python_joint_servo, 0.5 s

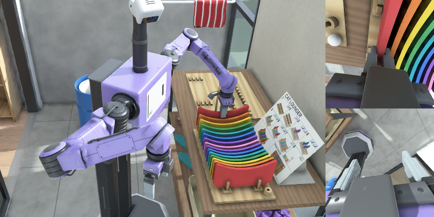R joints 79 101 129 122 -12 -147 85, 329 -430 419, 0 0 -100, 0 -100 0, 94. L joints 62 97 96 126 -77 -83 86, 350 398 145, 0 0 -100, 51 -86 0, 16. Torso joints 831. Base. Camera 619 -1103 1244, -31 75 -59, 91 41 4
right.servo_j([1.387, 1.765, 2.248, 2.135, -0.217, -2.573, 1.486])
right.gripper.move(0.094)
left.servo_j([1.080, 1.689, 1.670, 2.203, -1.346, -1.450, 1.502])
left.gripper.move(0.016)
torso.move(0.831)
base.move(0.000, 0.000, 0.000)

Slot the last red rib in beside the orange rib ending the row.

right.servo_j([1.386, 1.763, 2.249, 2.135, -0.216, -2.575, 1.489])
left.servo_j([1.061, 1.656, 1.634, 2.173, -1.400, -1.402, 1.498])
left.gripper.move(0.006)
base.move(0.000, 0.000, 0.001)
